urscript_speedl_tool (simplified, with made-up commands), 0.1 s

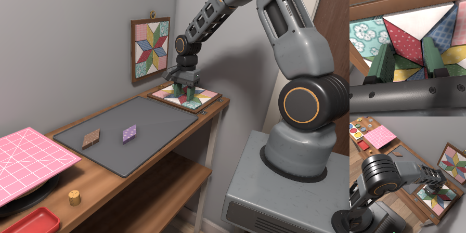R 63 373 881, 1 100 -1, -83 2 56, 45. Camera 409, 4 47 88, 100 -7 0

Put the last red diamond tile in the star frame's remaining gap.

speedl(in_tool([0.000, -0.001, -0.066, 0.00, 0.00, 0.00]), a=5)
rq_move(133)
